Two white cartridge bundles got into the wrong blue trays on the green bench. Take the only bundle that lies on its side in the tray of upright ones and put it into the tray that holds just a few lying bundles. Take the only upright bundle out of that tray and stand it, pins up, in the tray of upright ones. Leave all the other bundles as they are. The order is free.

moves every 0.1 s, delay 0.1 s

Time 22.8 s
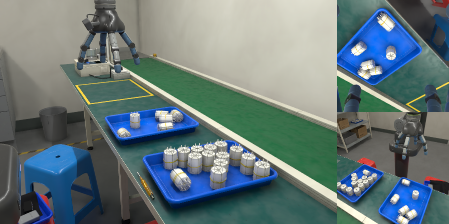C520 R457540465500600500457500590150t500414647i586500647m500586647r414500647e374486427

hold
R506503494t500506500i494500500m500494500r506500500
R515507485500500501500t500512500i489500500m500489500r511500500
R527513472499501502500t500511500i489500500m500489500r511500500
R538519461499501503500t500509499i490500499m500490499r510500499
R545522454498502503500t500506500i489500500m500489500r511500500
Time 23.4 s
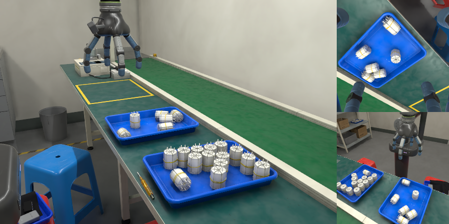C520 R462543460499600500457500590132t500426647i574500647m500574647r426500647e377486427

R549524450498502504500t500505500i489500500m500489500r511500500
R549524450498502504500t500505500i488500500m500488500r512500500
R549524449498502505500t500507500i489500500m500489500r511500500e551503503
R549524449498503505500t500508500i489500500m500489500r511500500e553506501
R549524449498503505500t500508500i488500500m500488500r512500500e556509500
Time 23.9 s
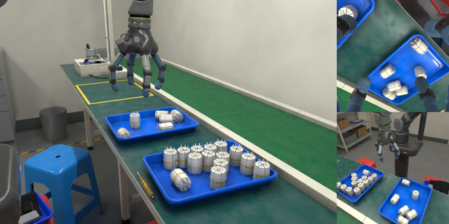C520 R482552440492600497459500591106t500436647i557500647m500557647r443500647e393487430

R550524450498503505500t500508500i488500500m500488500r512500500e558513499
R550524450498502504500t500509500i495500500m500495500r505500500e559517496
R549526450498502504500t500509500i495500500m500495500r505500500e560519493
R547528450498502504500t500511500i496500500m500496500r504500500e559522490
R542534453498502504500t500502500i494500499m500494499r506500499e554524489
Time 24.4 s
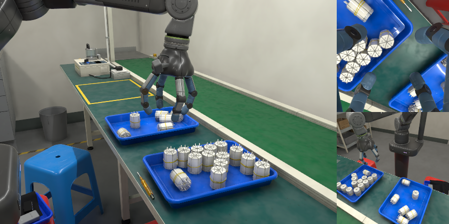C520 R502562420485599494462500593080t500449647i546500647m500546647r454500647e417492429

R535539458498502503500t500510498i482500496m500482496r518500496e547525490
R524541468t500504500i499500500m500499500r501500500
R513537480499501501500t500508499i494500499m500494499r506500499
R504527490t500499501i508500502m500508502r492500502
Ri506500501m500506501r494500501
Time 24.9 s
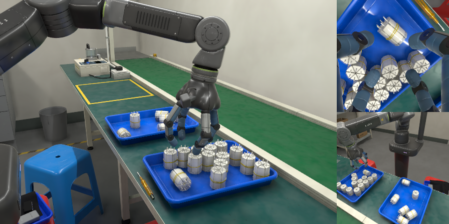C520 R513577406481598493464500593061t500459646i536500646m500536646r464500646e435502426

hold
R499501500500500500500
R500500500
hold
R500502500
R497511499
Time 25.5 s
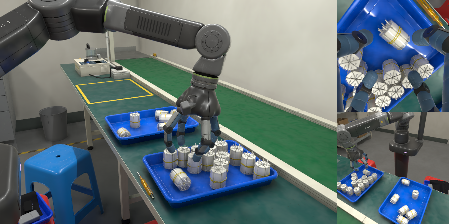C520 R513580405481598493465500594070t500457647i542500647m500542647r458500647e436503426

R495521499500499500500
R493532499
R492538498500498500500e500510506
R492538498e500510505
R493533497e501508504
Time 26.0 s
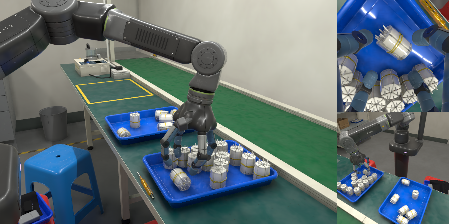C520 R511590405481598492463500593070t500457647i542500647m500542647r458500647e436506428

R494526498
R496519498
R498511500
R499505500
hold
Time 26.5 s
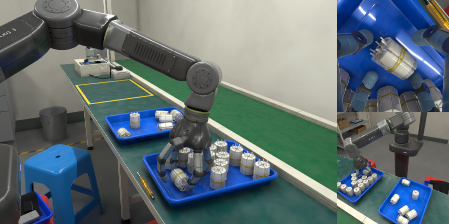C520 R509599404481598492463500593070t500457647i542500647m500542647r458500647e437509429

hold
Ri499500500r501500500
Ri494500502r506500502
hold
Ri494500502r506500502
Ri492500500r508500500
Ri491500499r510500499
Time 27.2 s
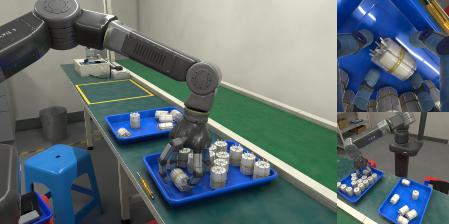C520 R509599404481598492463500593070t500457647i537500649m500542647r463500649e436509430

Ri490500499r510500499
Ri490500498r510500498
Ri492500499r507500499
Rr505500499
Ri491500498r508500498
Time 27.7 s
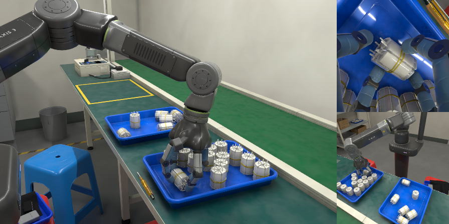C520 R509599404481598492463500593070t500457647i526500648m500542647r474500648e436509430

Ri489500496r511500496
Ri487500495r512500496
Rr513500495
hold
R501494500i487501495
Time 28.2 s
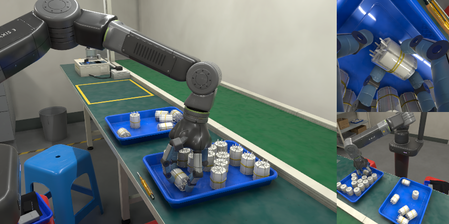C520 R509599404481598492463500593070t500457647i525500648m500542647r476500648e436509430

R504482501
R505466507
R504452517500498500500
R499448531500495500500e485480499
R492454543500491500500e479481503
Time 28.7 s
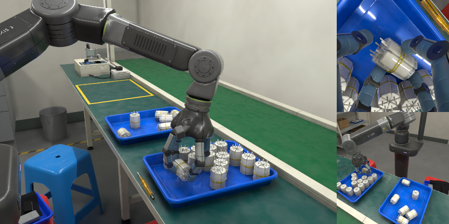C520 R510591406481598492463500593070t500457647i525500648m500542647r476500648e435507429

R485465554500488500500e474485507
R480478561500486500500e472492512
R476488564500484501500e471496514
R474496565500482500500e472500514
R472500565500481501500e473502514
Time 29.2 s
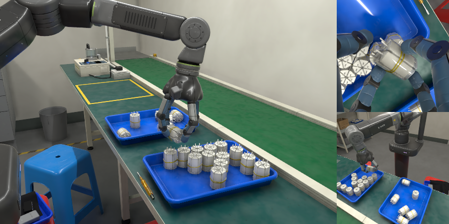C520 R505577426483598489448500586070t500457647i525500648m500542647r476500648e425501432

R471503566500480500500e475504513
R471504565500481500500e477506512
R471505565501481500500e480508511
R471505565501482500500e483510511
R471505565501482501500e487512510
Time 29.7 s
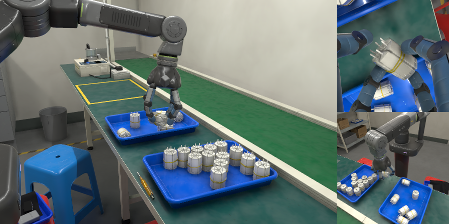C520 R493577453486598485427500569070t500457647i525500648m500542647r476500648e415503437

R472504564500484500500e491514510
R474504560500486500500e495516509
R476504552500490500500e498515508
R482503540501493500500
R488502527
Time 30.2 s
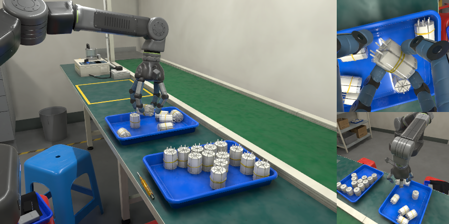C520 R482579478490598482414500551070t500457647i525500648m500542647r476500648e411509441

R494501514501498500500
hold
hold
hold
hold
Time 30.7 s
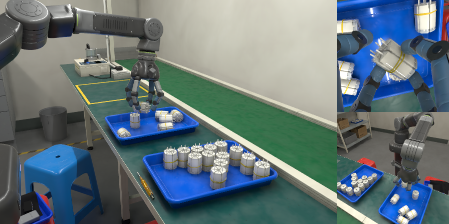C520 R479580485490598482412500548070t500457647i525500648m500542647r476500648e411511442

R499510498
R498521496
R497533494
R496538493e494509505
R496537493
R496533494
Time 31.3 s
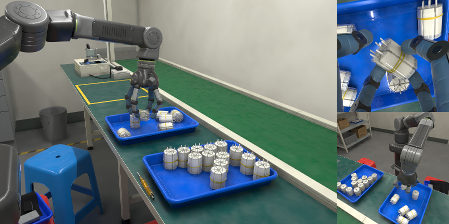C520 R478588483490598482412500548070t500457647i525500648m500542647r476500648e409513443

R497525495
R498519496
R499512498
hold
hold
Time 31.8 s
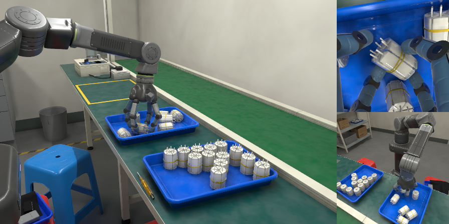C520 R477599481490598482412500548070t500457647i525500648m500542647r476500648e408516445

hold
Ri508500500r493500500
Ri506500499r494500499
Ri506500499
Ri507500500r493500499
Ri505500500r493500500
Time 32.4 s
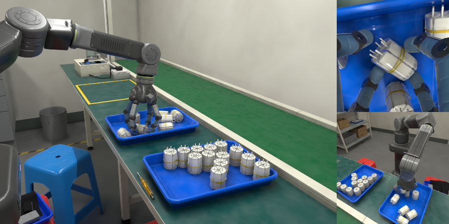C520 R477599481490598482412500548070t500457647i530500647m500542647r471500647e407516445

Rr495500500
hold
hold
hold
R501487503
R502473506
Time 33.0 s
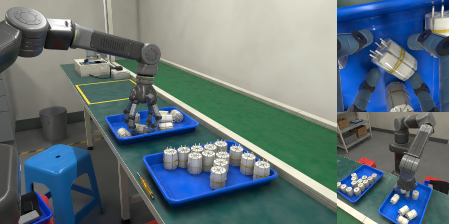C520 R477599481490598482412500548070t500457647i535500647m500542647r465500647e407516445

R500456513503500498500e498480493
R497447520507500496500e491472491
R489448529512500494500
R483457534513500493500
R480472533512500494500
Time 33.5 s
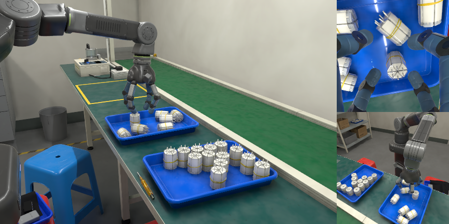C520 R475582489495599491412500548070t500457647i535500647m500542647r465500647e406509442

R482485527508500495500
R488494517
hold
hold
hold
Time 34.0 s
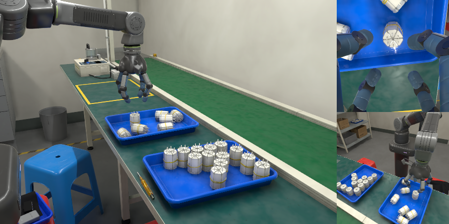C520 R470576497500600500412500548070t500457647i535500647m500542647r465500647e398505441

hold
R500510500t500503500i501500500m500497500
R500521500t500506500m500495500e500504502
R499534500m500495500
R499539500t500501500i499500499m500499500r501500500
R500539500t500504499i494500498m500494499r506500499
